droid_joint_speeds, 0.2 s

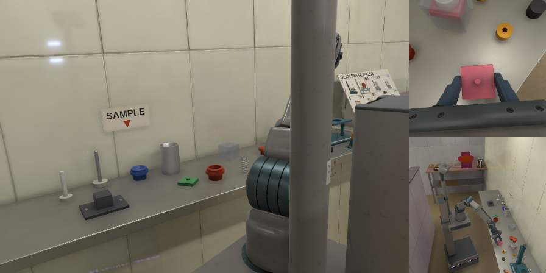R joints 83 40 23 95 -36 20 -155, 330 -597 31, 23 -44 -87, -89 -46 0, 57. Torso joints 528. Base. Camera -257 528 423, 69 -69 -24, -72 -70 -6

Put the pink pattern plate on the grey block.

[0.19, -0.33, 0.34, 0.19, 0.16, 0.21, -0.16, 0.51, 0.000, 0.000, 0.000, 0.00]
